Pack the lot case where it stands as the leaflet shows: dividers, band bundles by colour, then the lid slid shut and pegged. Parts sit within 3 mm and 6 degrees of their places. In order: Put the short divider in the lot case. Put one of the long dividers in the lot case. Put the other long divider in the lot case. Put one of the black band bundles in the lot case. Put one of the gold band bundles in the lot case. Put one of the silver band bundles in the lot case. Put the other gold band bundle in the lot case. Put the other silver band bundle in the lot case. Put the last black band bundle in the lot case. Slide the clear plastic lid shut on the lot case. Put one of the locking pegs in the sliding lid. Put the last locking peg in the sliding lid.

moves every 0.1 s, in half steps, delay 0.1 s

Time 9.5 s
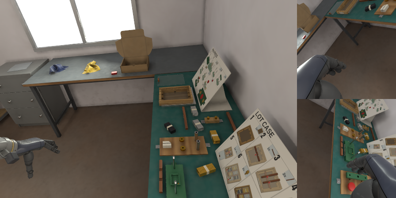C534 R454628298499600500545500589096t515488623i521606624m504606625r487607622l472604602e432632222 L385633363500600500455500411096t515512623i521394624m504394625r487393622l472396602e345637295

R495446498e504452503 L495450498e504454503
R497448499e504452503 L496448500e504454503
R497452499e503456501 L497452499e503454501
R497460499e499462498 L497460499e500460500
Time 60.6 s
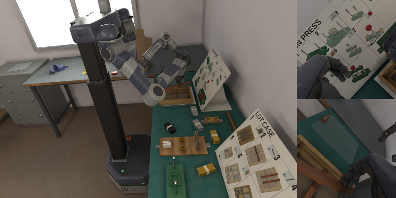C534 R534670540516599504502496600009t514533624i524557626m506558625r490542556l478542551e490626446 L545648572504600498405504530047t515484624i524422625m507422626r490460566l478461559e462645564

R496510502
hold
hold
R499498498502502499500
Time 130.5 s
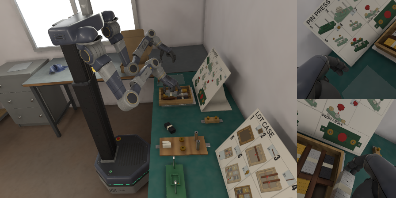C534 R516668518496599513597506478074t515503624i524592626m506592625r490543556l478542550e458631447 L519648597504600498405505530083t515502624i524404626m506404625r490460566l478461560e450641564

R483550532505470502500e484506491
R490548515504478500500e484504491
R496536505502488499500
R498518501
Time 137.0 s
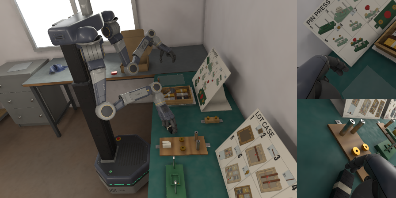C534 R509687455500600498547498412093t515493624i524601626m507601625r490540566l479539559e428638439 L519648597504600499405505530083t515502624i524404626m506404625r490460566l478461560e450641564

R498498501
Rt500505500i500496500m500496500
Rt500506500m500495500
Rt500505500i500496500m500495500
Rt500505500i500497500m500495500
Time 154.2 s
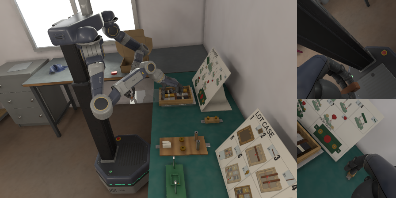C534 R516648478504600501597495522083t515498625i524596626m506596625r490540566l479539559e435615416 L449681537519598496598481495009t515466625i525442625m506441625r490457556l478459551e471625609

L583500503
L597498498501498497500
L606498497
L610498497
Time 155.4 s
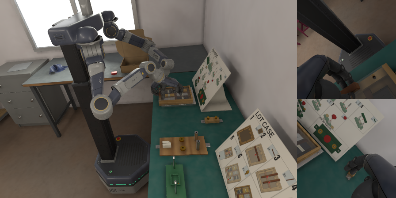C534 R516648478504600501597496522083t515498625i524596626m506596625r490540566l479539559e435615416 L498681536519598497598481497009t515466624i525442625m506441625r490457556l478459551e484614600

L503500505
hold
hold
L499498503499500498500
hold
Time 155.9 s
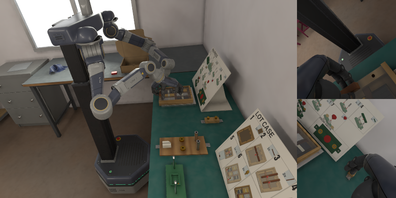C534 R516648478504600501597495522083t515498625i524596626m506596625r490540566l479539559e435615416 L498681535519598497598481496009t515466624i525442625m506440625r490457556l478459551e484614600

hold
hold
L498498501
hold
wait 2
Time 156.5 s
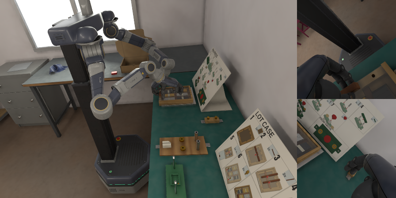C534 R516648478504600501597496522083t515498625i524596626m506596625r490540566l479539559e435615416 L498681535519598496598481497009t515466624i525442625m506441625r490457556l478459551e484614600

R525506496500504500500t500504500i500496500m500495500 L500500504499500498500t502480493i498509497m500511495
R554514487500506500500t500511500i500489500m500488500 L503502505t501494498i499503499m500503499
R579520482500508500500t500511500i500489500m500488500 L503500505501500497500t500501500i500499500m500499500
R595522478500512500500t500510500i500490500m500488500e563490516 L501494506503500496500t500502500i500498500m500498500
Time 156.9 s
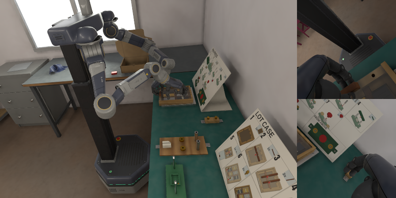C534 R527651475504600501598496518064t515507625i524586626m506586625r490540566l479539559e441615418 L499681535519598496598481497012t515466624i525440626m506439626r490457556l478459551e484614601

R601524477499512498500t500510500i500489500m500488500e567486518 L501476506t500504500i500498500m500497500
R601524477499512498500t500509500i500488500m500488500e565488524 L501456511502500499500t500505500i500497499m500496499
R599524476499512498500t500509500i500488500m500488500e568486529 L505436527500500504500t500507500i499494499m500493499r500503503l500501501
R600522475499512498500t500509500i500494500m500495500e568484534 L511428546501500511500t500505500m500495499r500502506l501502505
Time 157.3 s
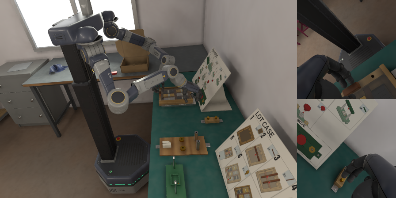C534 R549657470503600501600497509038t515518625i524572626m506571626r490540566l479539559e456612423 L500672538519598497598481496022t515472625i525435625m506434625r490458556l478459551e486611604

R600522475499512498500i500497500e569482540 L522444570502500512500m500498500r500501505l501501504
R599526476499512498500t500506499i500494499m500495499r500500499e569480547 L527466588501500511500i500499500r500500503l501501506e501458552
R591532478499512498500t500503500i500497500m500497500r499500500e565484553 L529480596503500510500r500500502e503444555
R575540482499512498500t500506499i500496499m500497499e556490556 L530486597503500510500i500501500r500500502l500500504e501448547
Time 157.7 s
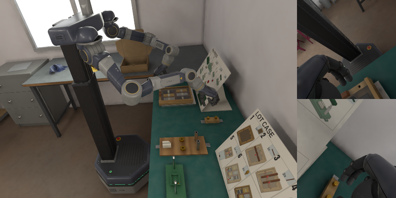C534 R571663465502600500600498501025t515526624i524565625m506566625r490540566l479539559e471608433 L505663556511599498599489496028t515475624i524432625m506432625r490460562l479461558e485602615

R546542489498510496500t501514497i499494498m500495498r500500498l500500498e535500544 L529488596501500511500r500500502l500500502e497452540
R519536494500506496500t500501500i500501500m500501500r500500501l500500501 L529486596501500511500r500500502e495454537
R504522498t500496501r500500501 L529486596503500510500r500500502e496460527
L530488593503500510500r500500502e501458518
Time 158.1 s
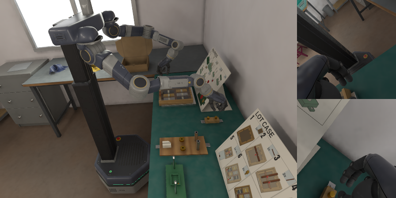C534 R578671464503600500600497496020t515530624i524565625m506565625r490540566l478539560e475608439 L512660577503600499600497496028t515475624i524432625m506432625r490460565l478461560e484592623

L528488589502500508500e502464512
L527488583502500508500e501478506
L520490566501500506500e503488501
L513492545502500504500
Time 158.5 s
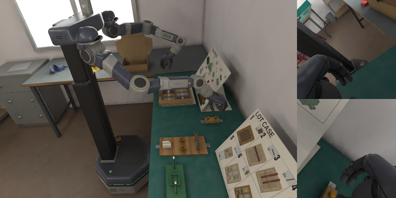C534 R578671464504600500600496496023t515528624i524566625m506566625r490540566l478539560e475608439 L518658595497600499600503496028t515475624i524433625m506432625r490460566l478461560e484586626

L505496522
hold
L497498499
L497498499
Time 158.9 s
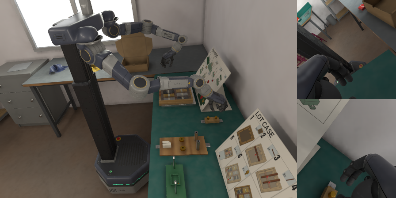C534 R578671464504600500600496496023t515528624i524566625m506566625r490540566l478539560e475608439 L518658598496600500600504496028t515475624i524433625m506432625r490460566l478461560e484586626

hold
hold
R497498499
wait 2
R497514499
R497530499
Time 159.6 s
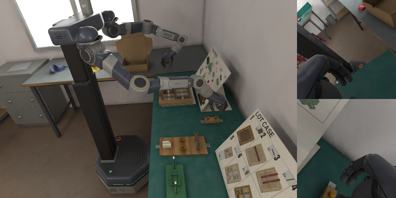C534 R578672463504600500600496496024t515528624i524566625m506566625r490540566l478539560e475609440 L518658598496600500600504496028t515475624i524433625m506432625r490460566l478461560e484586626

R496542500
R496546500
R496540500
R498528501
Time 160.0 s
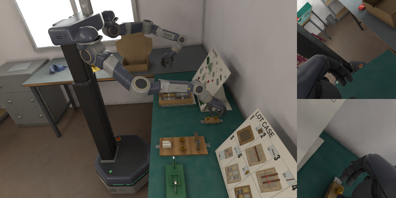C534 R577682463504600500600496496024t515528624i524566625m506566625r490540566l478539560e475612443 L519658598496600500600504496028t515475624i524433625m506432625r490460566l478461560e484586626

R497514499
hold
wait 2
Rt500506500i500495500m500496500
hold
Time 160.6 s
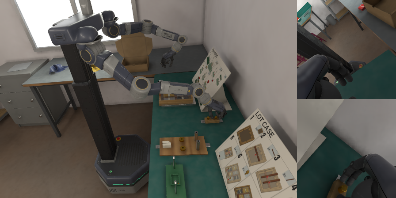C534 R577684463504600500600496496023t515528624i524566625m506566625r490540566l478539560e476612444 L518658598496600500600504496028t515475624i524433625m506432625r490460566l478461560e484586626

Rt500505500i500495500m500495500
Rt500505500i500495500m500495500
Ri500495500m500495500
Rt500502500i500495500m500495500
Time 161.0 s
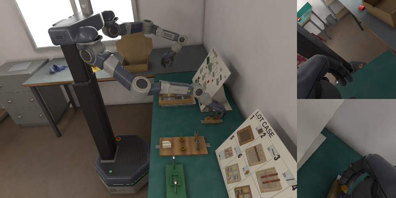C534 R577684463504600500600496496010t515534625i524559626m506560625r490540566l478539560e476612444 L518658598496600500600504496028t515475624i524433625m506432625r490460566l478461560e484586626

Rt500499500i500498500m500495500
Ri500500499m500498500
Rt500508498i499497499m500499499r500500499l501500499
Rt501514496i499495498m500498498r500500497l501500497
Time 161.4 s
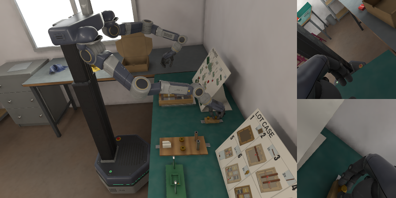C534 R578684463504600500600496496008t515533625i524557625m506556626r490540566l478539560e476612444 L518658598496600500600504496028t515475624i524433625m506432625r490460566l478461560e484586626

Rt501512497
Rt501511497i499494498m500496498r500500497l501500497
Rr500500497
R498498501r500500497l501500498
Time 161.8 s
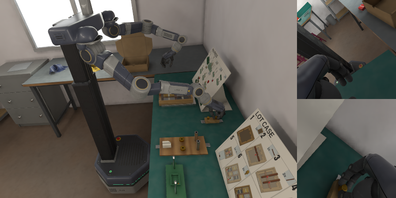C534 R577684463504600500600496496006t515536625i524557625m506557625r490540563l479539556e476612444 L518658598496600500600504496028t515475624i524433625m506432625r490460566l478461560e484586626

Rr500500497l500500498
R498484501
R498458501r500501497l500500498
R489434506e497480470
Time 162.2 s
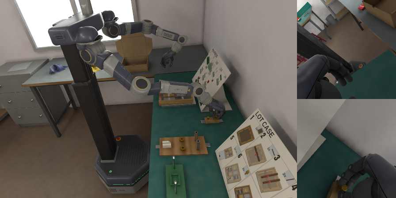C534 R578680464504600500600496496005t515536625i524556625m506557625r490540559l479539554e475612443 L519658598496600500600504496028t515475624i524433625m506432625r490460566l478461560e484586626

R474416514t502512496i498493498m499495498r500501498l500501498
R451426531r500501498
R429458550t502514495i498492497m500494497l500501499
R413486563r500501499l500501499e464522481
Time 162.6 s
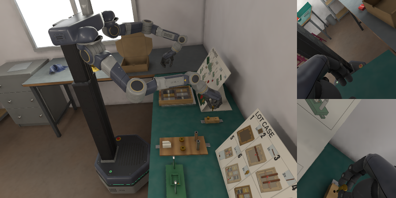C534 R568666470505600500600495496005t515537624i524557626m506556625r490541557l478540552e469611434 L518658598496600500600504496028t515475624i524433625m506432625r490460566l478461560e484586626

R409496567r499502499l500501499e466526487
R409500567e468530495
R408502566e470532503
R408502566e473532508
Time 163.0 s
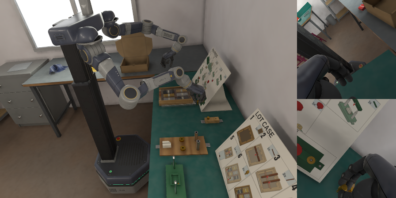C534 R549665484505600500600495496005t515536624i524556625m507556625r490543556l478542551e461617432 L518658598496600500600504496028t515475624i524433625m506432625r490460566l478461560e484586626

R407502568e477532512
R407502568e481530515
R408502566e484528520
R410502565e486528524
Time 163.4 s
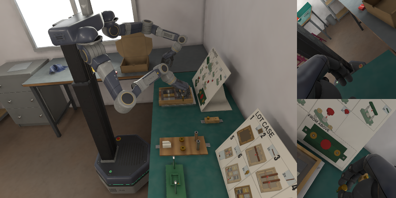C534 R529665498505600500600495496005t515536624i524556625m507556625r490543556l478542551e456624434 L518658598496600500600504496028t515475624i524433625m506432625r490460566l478461560e484586626

R411500566e490528528
R409500567e495526532
R410500565e497526536
R415508562e496526539
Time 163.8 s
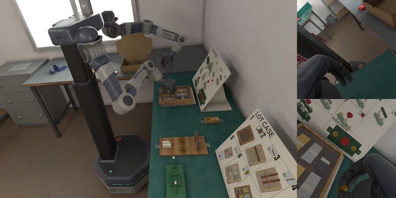C534 R510666513504600500600496496005t515536624i524556625m507556625r490543556l478542551e453630441 L518658598496600500600504496028t515475624i524433625m506432625r490460566l478461560e484586626

R423522555e493526538
R442532540e490520528
R469538522t501509497i498493498m499497499e489512513
R488532507e493504504
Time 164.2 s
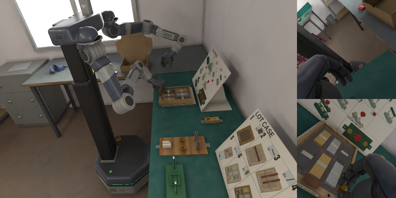C534 R498672522504600500600496496005t515536624i524557626m506556625r490543556l478542551e451635447 L518658598496600500600504496028t515475624i524433625m506432625r490460566l478461560e484586626

R497516499
hold
hold
hold
R499506498504500495500t502511497i498493497
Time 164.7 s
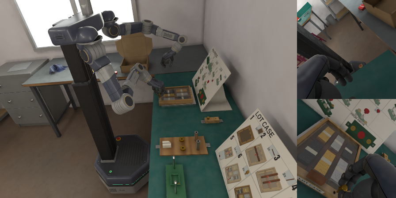C534 R497674522504600500600496496005t515536624i524556626m506556625r490543556l478542551e451635446 L518658598496600500600504496028t515475624i524433625m506432625r490460566l478461560e484586626

R498514496510500493500
R497514495i498492497
R498510496t502512496m500496498
R499508498
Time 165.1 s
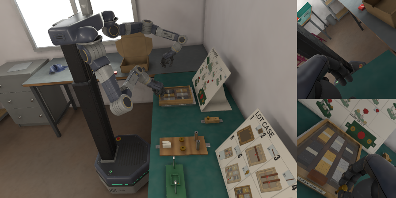C534 R498677522507600504600493496005t515536624i523557626m506556625r490543556l478542551e449634444 L518658598496600500600504496028t515475624i524433625m506432625r490460566l478461560e484586626

R497508499
hold
Rt502512496i499491496
hold
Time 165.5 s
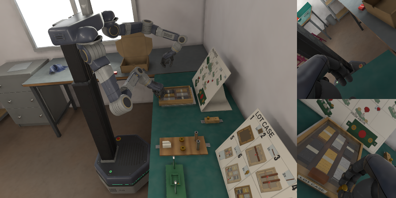C534 R498678522507600504600493496005t515536624i524557626m506556625r490543556l478542551e448634444 L518658598496600500600504496028t515475624i524433625m506432625r490460566l478461560e484586626

Rt502513495
R500500500
R500508500i497492497m500495498
R497516499
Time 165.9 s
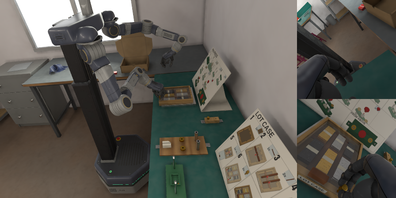C534 R498678522507600504600493496004t515537624i525556625m506556625r490543556l478542551e448634444 L518658598496600500600504496028t515475624i524433625m506432625r490460566l478461560e484586626

R497514499
R499510498
hold
hold
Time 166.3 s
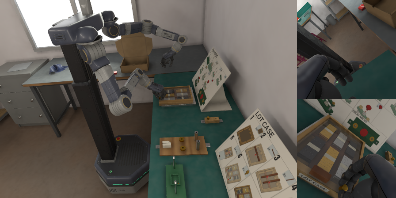C534 R498681522507600504600493496004t515536624i524556625m506556625r490543556l478542551e448635444 L518658598496600500600504496028t515475624i524433625m506432625r490460566l478461560e484586626

R497500499
hold
Rt501510497i499493498m500497499
R497500499502500499500t500503499i500498499m500499499
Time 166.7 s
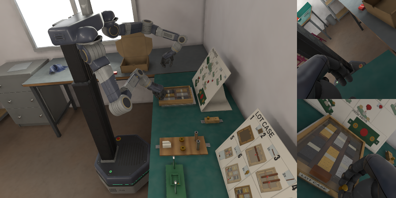C534 R498681522507600504600493496004t515536624i524556625m506556625r490543556l478542551e448635444 L518658598496600500600504496028t515475624i524433625m506432625r490460566l478461560e484586626

Rt500499500i500501500m500501500
R499498498t500498500i499502500m500502500
R499492498t500497500i500503500m500503500
R501474497t500496500i500504500m500504500
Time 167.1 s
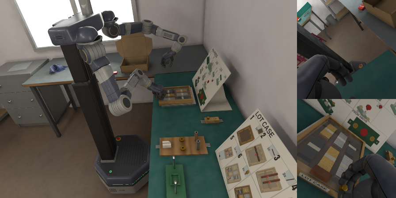C534 R498681522507600505600493496009t515534624i524558625m506558625r490543556l478542551e448634443 L518658598496600500600504496028t515475624i524433625m506432625r490460566l478461560e484586626

R503452494498500501500t500493500i500507500m500508500r500498504l501499504
R521436480t500495500r500499504l500499503
R544432463498500501500i500504500r500498507l501498506
R562454446l500500503e519470467
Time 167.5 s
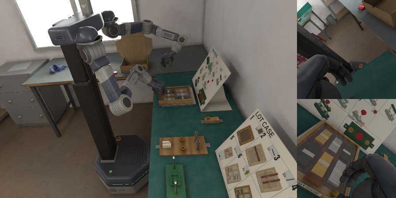C534 R501670519507600504600493496022t515528624i524565625m506565625r490541559l478540554e450633442 L518658598496600500600504496028t515475624i524433625m506432625r490460566l478461560e484586626

R573480433498500501500r500500503l500500503
R579494428m501500500r500500502l500500502
R578498430r500500502
R578498430498500501500e513468470
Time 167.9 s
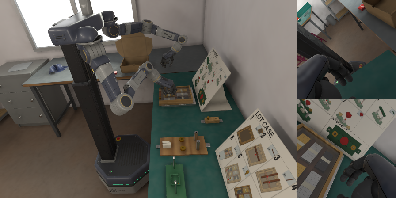C534 R518666505506600503600494496023t515527624i524566625m506566625r490540564l478540558e452626434 L519658598496600500600504496028t515475624i524433625m506432625r490460566l478461560e484586626

R578498430r500500501l501500501e520466473
R578498430e518468479
R578498430500500500500e520468482
R578498430e526468488
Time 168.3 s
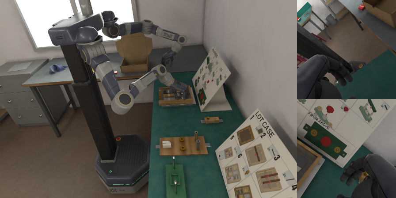C534 R536666490505600502600495496024t515527624i524566625m507566625r490540566l479540559e456619428 L518658598496600500600504496028t515475624i524433625m506432625r490460566l478461560e484586626

R578498430497500499500e528468494
R578498430e531468499
R577498433500500500500e536468503
R574504435500500500500e537472510
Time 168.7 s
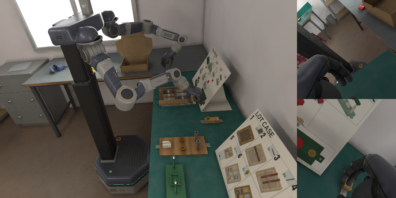C534 R554666475504600501600496496024t515527624i524566625m507566625r490540566l479540559e462611428 L518658598496600500600504496028t515475624i524433625m506432625r490460566l478461560e484586626

R566510441
R543522461497500499500
R518530483
R503522496
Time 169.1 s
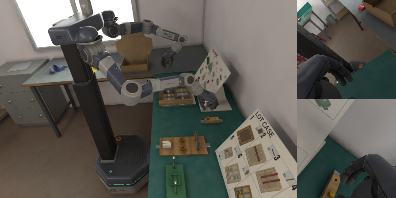C534 R566669464503600500600497496024t515527624i524566625m507566625r490540566l479540559e467609431 L519658598496600500600504496028t515475624i524433625m506432625r490460566l478461560e484586626

hold
hold
hold
R498516501
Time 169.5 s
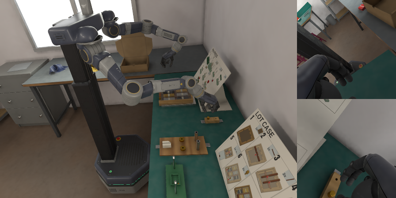C534 R567671464504600500600496496024t515527624i524566625m507566625r490540566l479540559e467610431 L518658598496600500600504496028t515475624i524433625m506432625r490460566l478461560e484586626

R498532501
R496542502
R496546502
R498540501
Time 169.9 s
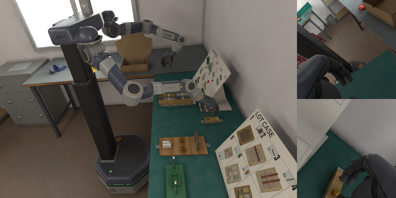C534 R566679464503600500600497496024t515527624i524566625m507566625r490540566l479540559e467613434 L518658598496600500600504496028t515475624i524433625m506432625r490460566l478461560e484586626

R498528501e507504510
R497512499
hold
hold
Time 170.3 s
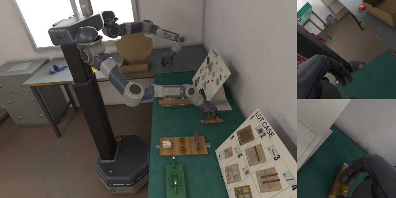C534 R567684464503600500600497496024t515527624i524566625m507566625r490540566l479540559e468614435 L519658598496600500600504496028t515475624i524433625m506432625r490460566l478461560e484586626

R498498501
Rt500503500i500496500m500497500
Rt500504500i500495500m500496500
Rt500504500i500495500m500496500
Rt500504500i500495500m500496500
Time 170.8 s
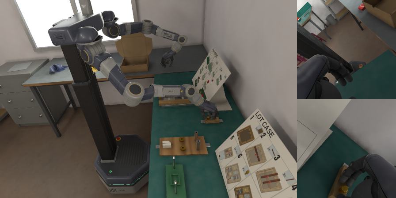C534 R567684464504600500600496496017t515530624i524562625m507563625r490540566l479540559e468614435 L518658598496600500600504496028t515475624i524433625m506432625r490460566l478461560e484586626

Rt500503500i500495500m500496500
Rt500503500i500495500m500496500
Rt500504500i500494500m500496500
Rt500499500i500494500m500495500
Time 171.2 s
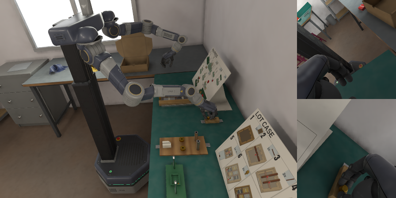C534 R567684464504600500600496496009t515534624i524556626m507558625r490540566l479540559e468614435 L518658598496600500600504496028t515475624i524433625m506432625r490460566l478461560e484586626

Rt500501500i499499500m500499500
Rt501507498i499498499m499498499r500500499l500500499
Rt501514496i498497498m499497498r500500497l500500497
Ri499495498m499496498
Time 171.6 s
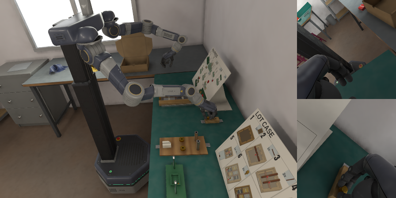C534 R567684464504600500600496496007t515534624i524554626m506557625r490540565l479540559e468614435 L518658598496600500600504496028t515475624i524433625m506432625r490460566l478461560e484586626

Rt500509497i499496498r500500497l501501498
Rr500500497l501501498
Rl501501498
Rr500500497l500500498
